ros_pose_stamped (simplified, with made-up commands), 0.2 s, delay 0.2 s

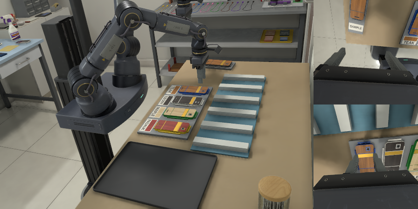R 482 110 83, 0 0 -100, 1 -100 0, 39. L 332 384 228, 0 0 -100, 1 -100 0, 110. Base. Camera 866 -1118 712, -40 77 -50, 91 38 -14
right_pose: {position: {x: 0.4816, y: 0.1098, z: 0.0832}, orientation: {x: -1.000, y: -0.003, z: 0.000, w: 0.002}}
right_gripper: {position: 0.0393}
left_pose: {position: {x: 0.3321, y: 0.3835, z: 0.2275}, orientation: {x: 1.000, y: 0.006, z: 0.002, w: 0.001}}
left_gripper: {position: 0.1098}
base: {forward: 0.0000, left: 0.0000, turn_left: 0.000}

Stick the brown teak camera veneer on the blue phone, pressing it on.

right_pose: {position: {x: 0.4415, y: 0.0797, z: 0.1687}, orientation: {x: -1.000, y: -0.003, z: 0.000, w: 0.001}}
right_gripper: {position: 0.0918}
left_pose: {position: {x: 0.3321, y: 0.3835, z: 0.2274}, orientation: {x: 1.000, y: 0.006, z: 0.002, w: 0.001}}
base: {forward: -0.0001, left: 0.0000, turn_left: 0.000}
